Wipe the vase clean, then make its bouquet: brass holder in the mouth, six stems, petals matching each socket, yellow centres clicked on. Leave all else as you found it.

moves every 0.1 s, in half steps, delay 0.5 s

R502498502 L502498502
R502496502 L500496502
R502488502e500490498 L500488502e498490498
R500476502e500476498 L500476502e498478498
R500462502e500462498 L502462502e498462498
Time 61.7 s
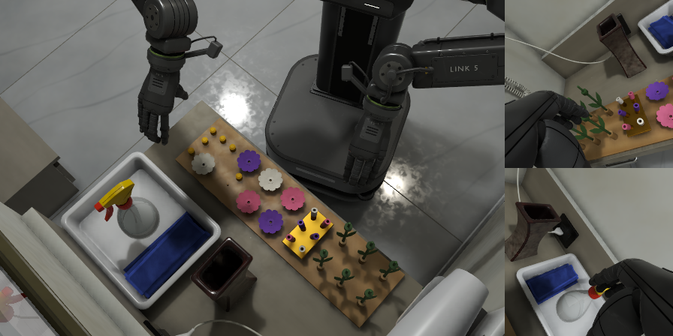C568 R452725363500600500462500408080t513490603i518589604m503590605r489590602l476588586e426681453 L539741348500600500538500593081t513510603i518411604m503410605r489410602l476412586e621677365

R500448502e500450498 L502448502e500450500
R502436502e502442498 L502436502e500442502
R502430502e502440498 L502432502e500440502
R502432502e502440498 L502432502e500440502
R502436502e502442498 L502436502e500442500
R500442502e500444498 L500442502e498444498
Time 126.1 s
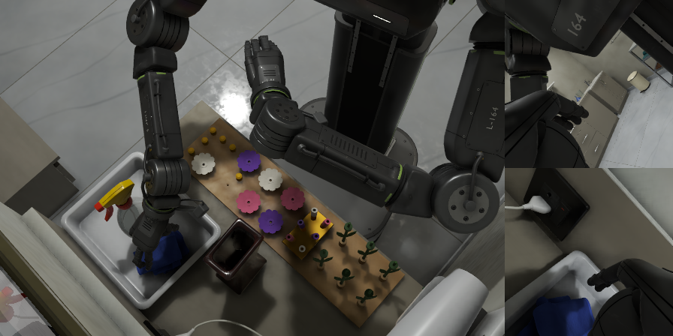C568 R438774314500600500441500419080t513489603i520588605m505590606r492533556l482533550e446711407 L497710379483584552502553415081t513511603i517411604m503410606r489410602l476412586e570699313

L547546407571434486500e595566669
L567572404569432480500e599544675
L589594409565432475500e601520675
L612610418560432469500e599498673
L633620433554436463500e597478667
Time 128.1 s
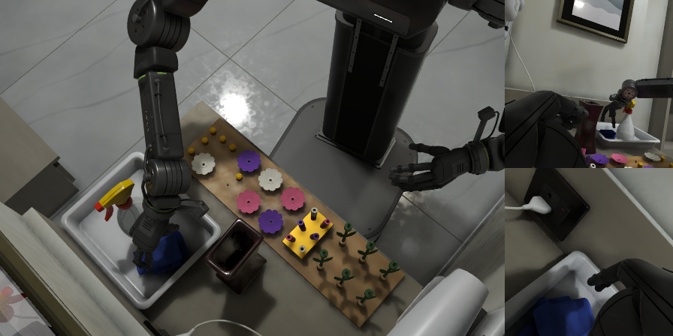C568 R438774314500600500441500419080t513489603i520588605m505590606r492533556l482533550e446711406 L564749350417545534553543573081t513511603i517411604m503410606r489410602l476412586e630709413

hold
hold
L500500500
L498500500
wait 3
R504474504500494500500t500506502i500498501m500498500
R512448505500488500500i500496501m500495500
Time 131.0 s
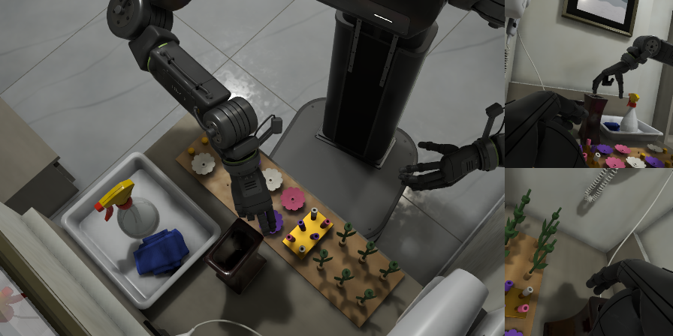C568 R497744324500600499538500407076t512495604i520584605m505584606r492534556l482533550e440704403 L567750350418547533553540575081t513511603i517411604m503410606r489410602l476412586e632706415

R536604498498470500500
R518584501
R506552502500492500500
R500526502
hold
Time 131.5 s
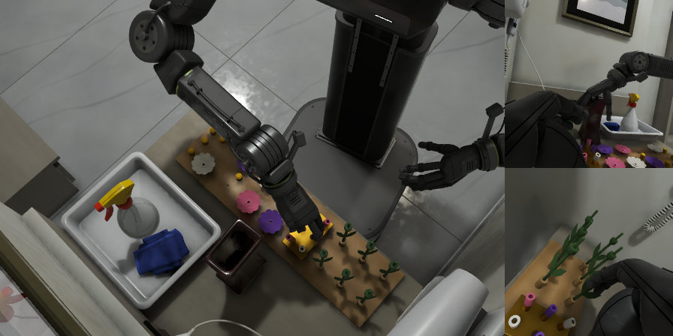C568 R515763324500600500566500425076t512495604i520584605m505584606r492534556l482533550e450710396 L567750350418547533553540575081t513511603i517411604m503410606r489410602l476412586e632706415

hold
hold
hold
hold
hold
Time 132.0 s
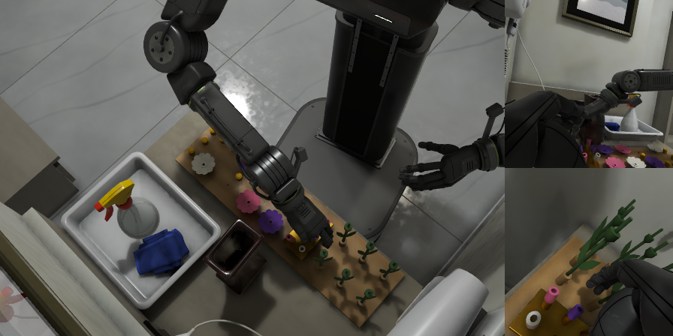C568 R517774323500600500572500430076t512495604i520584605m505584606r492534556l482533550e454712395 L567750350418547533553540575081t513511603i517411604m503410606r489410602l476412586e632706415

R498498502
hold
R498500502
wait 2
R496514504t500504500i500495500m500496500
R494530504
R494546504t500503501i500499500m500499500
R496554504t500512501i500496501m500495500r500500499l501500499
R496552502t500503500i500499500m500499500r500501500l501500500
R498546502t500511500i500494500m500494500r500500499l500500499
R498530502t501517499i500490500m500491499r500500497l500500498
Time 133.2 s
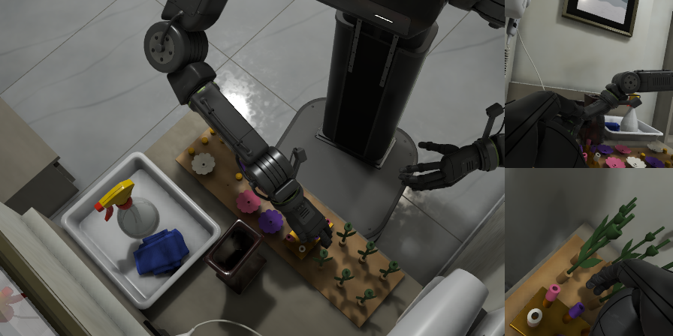C568 R516776324500600500572500430069t513498605i519580606m505581605r492534556l482533550e455713395 L567750350418547533553540575081t513511603i517411604m503410606r489410602l476412586e632706415

Rt500494499i500502499m500501499r500500501l500500501
Rt500491499m500505500r500500501l500500501
Rt500490498i500506499m500506500
R500500500t500495499i500503500m500502500
Rt500499500i500501500
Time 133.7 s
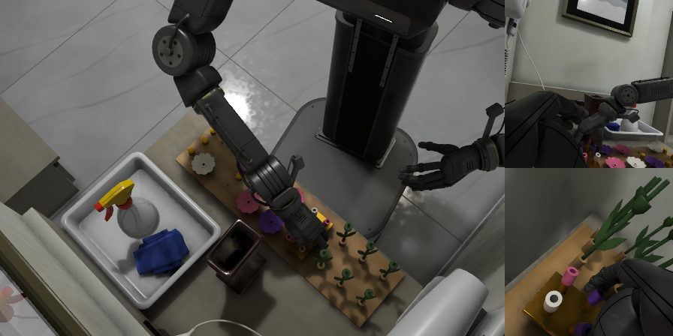C568 R516786324500600500572500430056t513507605i519575606m505576606r492534555l482533549e458715395 L567750350418547533553540575081t513511603i517411604m503410606r489410602l476412586e632706415

Rt500507500i500493500m500495500
Ri500494500m500495500
Rt500506500i500494500m500495500
Rt500507500i500494500m500495500
Ri500494500m500495500
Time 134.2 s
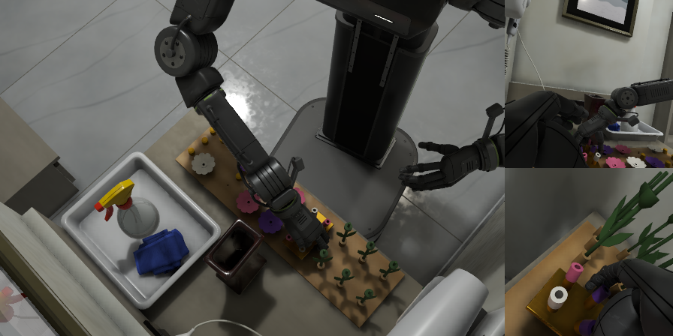C568 R516787324500600500572500430069t513498604i520580605m505580605r492534555l482533550e459715395 L567750350418547533553540575081t513511603i517411604m503410606r489410602l476412586e632706415

Rt500502500i500499500m500499500
Rt500512500i500494500m500496500r500500499l501500499
Rt501523498i499489500m500491499r500500497l501500498
Rt502530495i499485499m500486498
Ri499485499l501500498
Ri499484499r500500498l500500498
Rr500500498
Rm499486497r500500498l500500498
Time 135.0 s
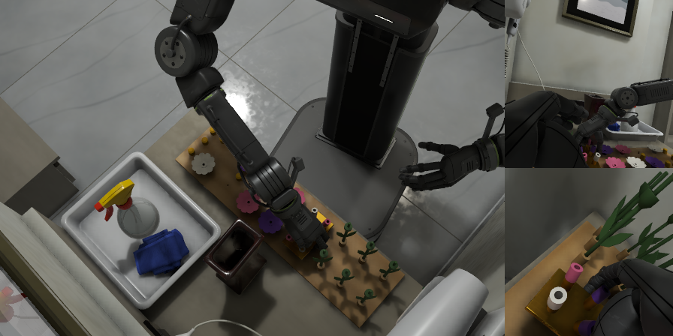C568 R516787324500600500572500430054t513506604i520573605m505573605r492534555l482533550e459715395 L567750350418547533553540575081t513511603i517411604m503410606r489410602l476412586e632706415

hold
Rr500500498l500501498
hold
R500496502
R500476504r500501499l500501499
R500448506e474482501
R497412510498498500500
R491384515
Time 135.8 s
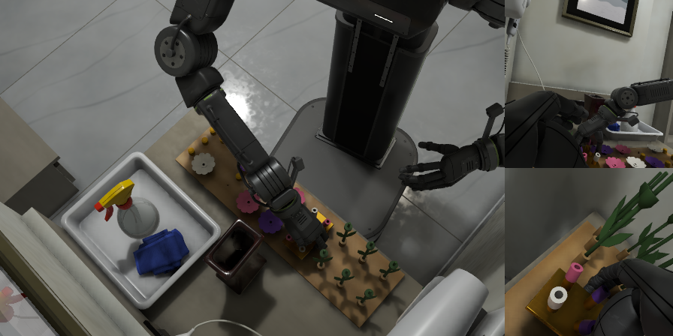C568 R516787324500600500572500430052t513507605i520572605m505572605r492534549l482534544e459715395 L567750350418547533553540575081t513511603i517411604m503410606r489410602l476412586e632706415

R481368513500498500500r499501499l500501499
R470360508500498500500
R458360498
R445364489502496500500
R433374476
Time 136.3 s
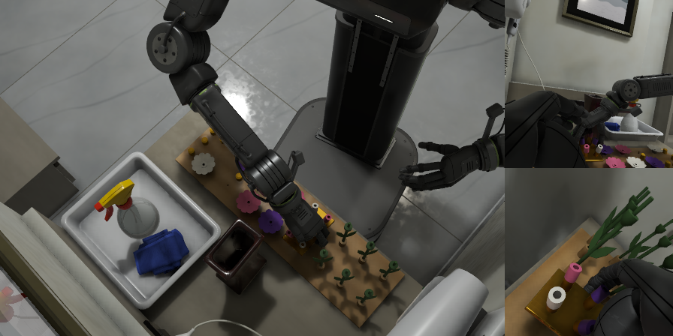C568 R515776325500600500572500431052t513507605i520572605m505572605r492534548l482535543e453712396 L567750350418547533553540575081t513511603i517411604m503410606r489410602l476412586e632706415

R422382464
R411396451500496500500
R403412441
R398436433
R398460431500498498500
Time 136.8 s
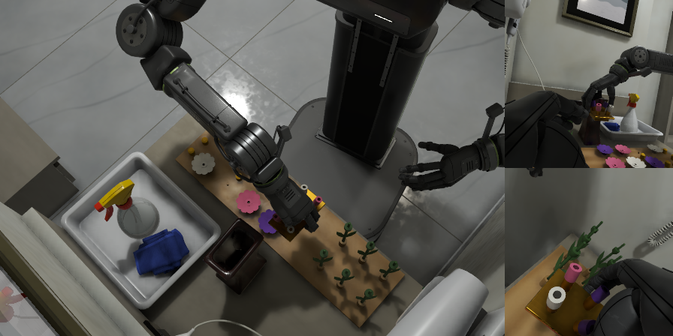C568 R507749324500600500573500432052t513507605i520572605m505572605r491535547l481536543e442701396 L567750350418547533553540575081t513511603i517411604m503410606r489410602l476412586e632706415

R411492439
R431520452
R456542470e513506485
R479548485
R492538496498498502500
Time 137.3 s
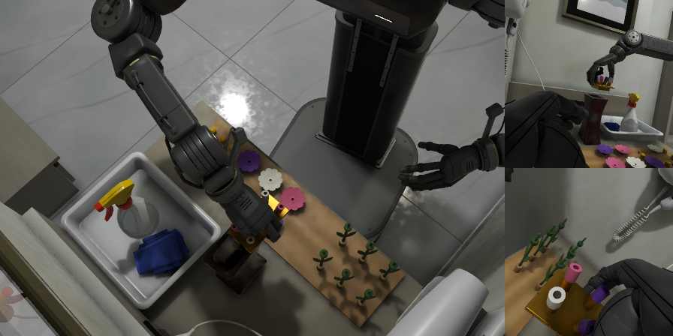C568 R487733312500600500575500433052t513507605i520572605m505572605r491535547l481536543e437690393 L567750350418547533553540575081t513511603i517411604m503410606r489410602l476412586e632706415

hold
hold
hold
hold
hold
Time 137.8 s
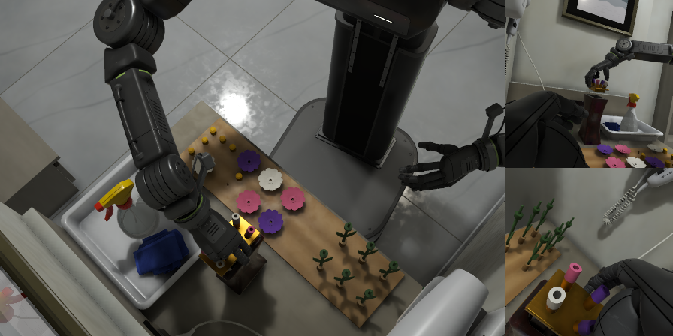C568 R478740306501600500575500434052t513507605i520572605m505572605r491535547l481536543e439691390 L567750350418547533553540575081t513511603i517411604m503410606r489410602l476412586e632706415

R502502500502500500500
R502506500
R502508500504500498500
R502510502
R500510502
R500510502
R500510502
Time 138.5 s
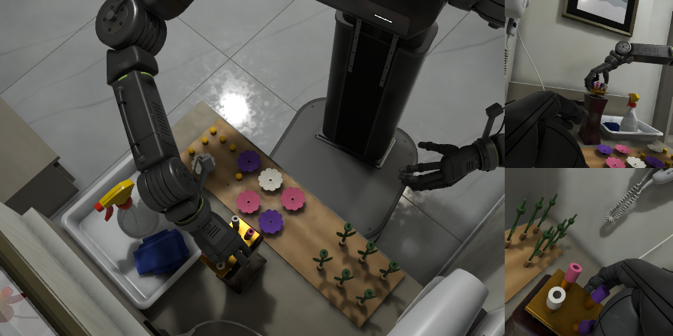C568 R478741306500600500576500434052t513507605i520572605m505572605r491535547l481536543e439692390 L567750350418547533553540575081t513511603i517411604m503410606r489410602l476412586e632706415

R500510502
hold
R500504502
R500498502
hold
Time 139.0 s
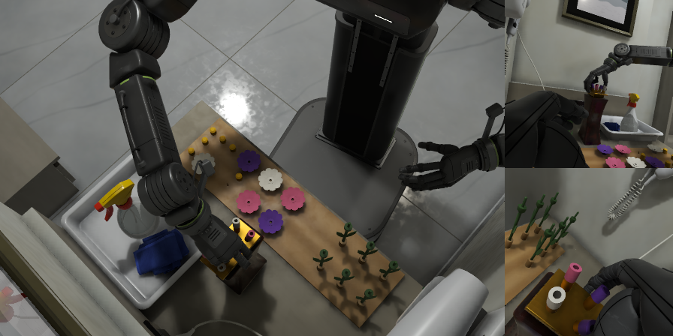C568 R478744305501600502576500434052t513507605i520572605m505572605r491535547l481536543e441693389 L567750350418547533553540575081t513511603i517411604m503410606r489410602l476412586e632706415

hold
Rt501529494m500487498r500501500
hold
hold
hold
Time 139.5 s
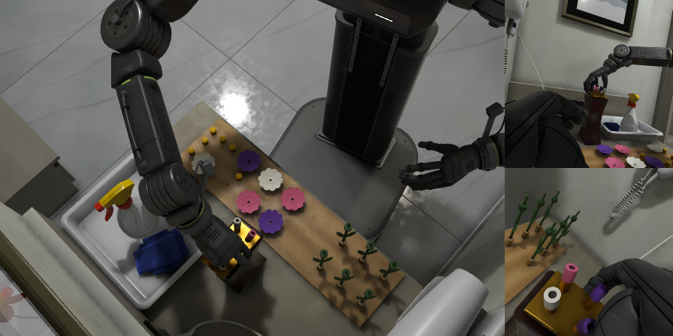C568 R478745306501600501576500435052t513507605i520572605m505572605r491535547l481535542e441693389 L567750351418547533553540575081t513511603i517411604m503410606r489410602l476412586e632706415

R500492502
R500486502
R500480502
R502478502
hold
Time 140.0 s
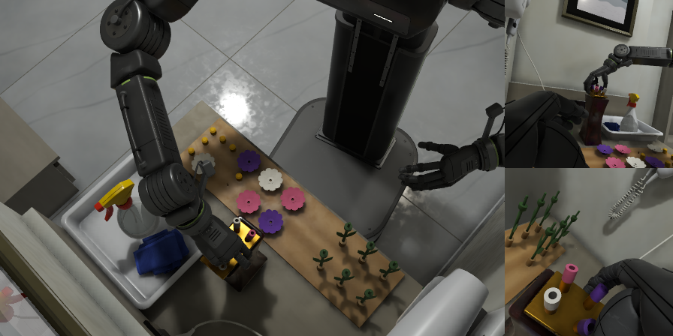C568 R478744306501600502576500434052t512507604i520572605m505572605r491536547l481536543e441693389 L567750350418547533553540575081t513511603i517411604m503410606r489410602l476412586e632706415

hold
hold
hold
hold
R500500504500498500500t503529494
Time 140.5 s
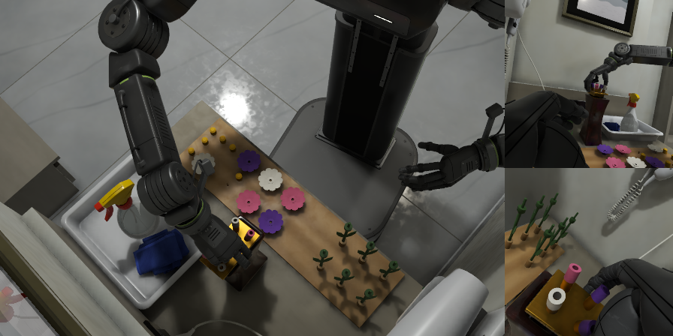C568 R478742306501600502576500434052t512507604i520572605m505572605r491536547l481536543e440692390 L567750350418547533553540575081t513511603i517411604m503410606r489410602l476412586e632706415

R500504504500496498500
R500508504
R500510504
R502510504
R502510504
R502510504
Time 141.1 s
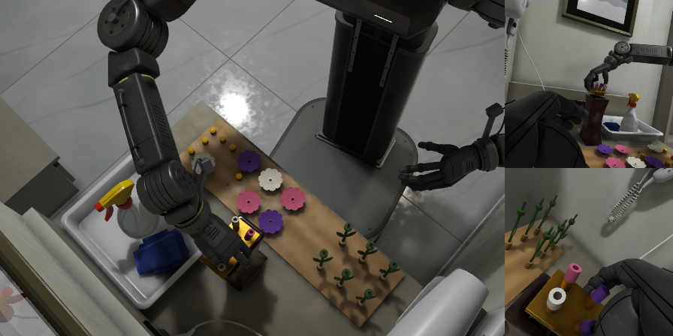C568 R478742306501600502576500435052t512507604i520572605m505573605r491536547l481536543e440692390 L567750350418547533553540575081t513511603i517411604m503410606r489410602l476412586e632706415

R500508502
R500506502
R500498502
hold
hold
